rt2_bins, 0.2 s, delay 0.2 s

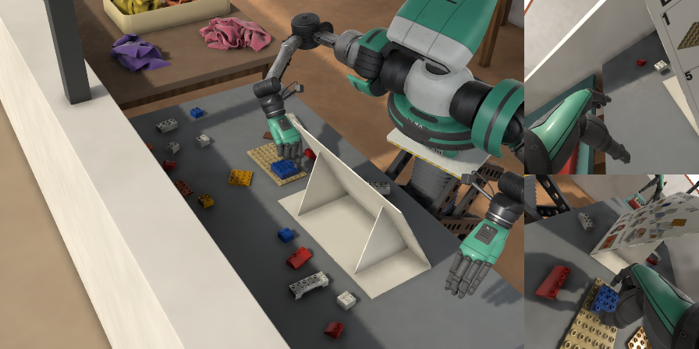R 357 -280 50, -1 0 -100, 21 98 0, 34, tips 15 13 124, 15 81 125, 6 43 74, -10 40 66, -21 39 59. L 472 364 148, 0 1 -100, -100 0 0, 96, tips 15 12 123, 21 -106 124, 4 -106 125, -13 -107 122, -28 -104 102. Base. Camera 1455 725 1189, -54 -56 -63, -72 70 0

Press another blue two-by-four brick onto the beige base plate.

0 128 128 128 128 128 128 184 128 125 128 128 128 128 128 128 128 128 128 128 128 127 128 128 128 128 128 128 128 0 128 128 128 128 128 128 128 128 128 128 128 128 128 128 128 128 128 128
